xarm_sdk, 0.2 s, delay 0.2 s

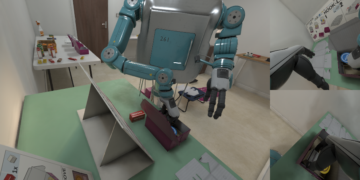R 337 43 44, -22 -15 -96, 67 70 -26, 27, tips 15 16 125, 15 73 125, 6 45 65. L 401 165 212, 9 5 -99, -99 11 -8, 96, tips 15 12 123, 21 -106 124, 4 -106 125. Base. Camera 823 -45 465, -85 -15 -51, -23 97 10
right.set_servo_cartesian([337.3, 42.7, 44.3, -165.0, -2.9, 135.3])
right.set_gripper_position(241)
right.move_thumb(15.4, 16.5, 124.9)
right.move_index(15.2, 72.6, 125.3)
right.move_middle(6.4, 44.7, 64.8)
left.set_servo_cartesian([401.0, 165.0, 211.9, -175.3, 3.4, -95.9])
left.set_gripper_position(850)
left.move_thumb(15.2, 12.0, 123.1)
left.move_index(21.2, -105.7, 124.2)
left.move_middle(4.1, -106.2, 125.3)
base.move(0.0, 0.0, 0.0)

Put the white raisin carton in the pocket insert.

right.set_servo_cartesian([337.0, 42.8, 43.7, -164.7, -2.9, 135.3])
right.move_thumb(15.4, 16.0, 124.8)
right.move_index(15.1, 74.2, 125.4)
right.move_middle(6.4, 44.8, 64.8)
left.set_servo_cartesian([401.3, 165.3, 212.5, -175.3, 3.4, -95.9])
